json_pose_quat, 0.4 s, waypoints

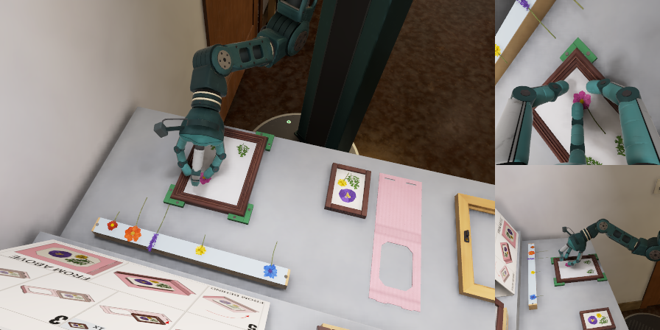R 568 194 37, 39 24 -89, -50 -75 -42, 32, tips 0 -23 152, 20 12 152, -23 13 153. Base. Camera 714 601 714, -31 -45 -84, -82 57 0
{"arm": {"position": [0.568, 0.194, 0.037], "rotation": [0.179, -0.925, 0.301, -0.150], "gripper": 0.032, "thumb": [0.000, -0.023, 0.152], "index": [0.020, 0.012, 0.152], "middle": [-0.023, 0.013, 0.153]}, "base": [0.000, 0.000, 0.000]}

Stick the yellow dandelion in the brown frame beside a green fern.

{"arm": {"position": [0.619, 0.314, 0.059], "rotation": [0.287, -0.873, 0.370, -0.133], "gripper": 0.033, "thumb": [0.000, -0.024, 0.152], "index": [0.021, 0.012, 0.153], "middle": [-0.022, 0.013, 0.153]}}
